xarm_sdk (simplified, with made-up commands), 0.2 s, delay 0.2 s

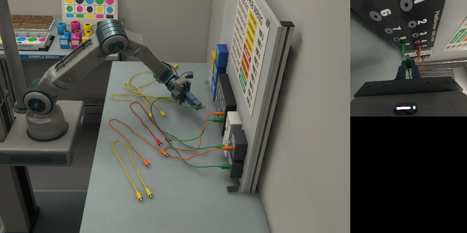R 665 5 104, 62 -76 -20, 2 -24 97, 13. Base. Camera 495 -1257 968, 5 81 -59, 100 -3 4
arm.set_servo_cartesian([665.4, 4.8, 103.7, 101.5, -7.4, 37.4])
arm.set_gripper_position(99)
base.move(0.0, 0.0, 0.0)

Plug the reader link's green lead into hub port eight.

arm.set_servo_cartesian([698.3, -0.5, 66.7, 94.6, -2.9, 35.1])
arm.set_gripper_position(0)
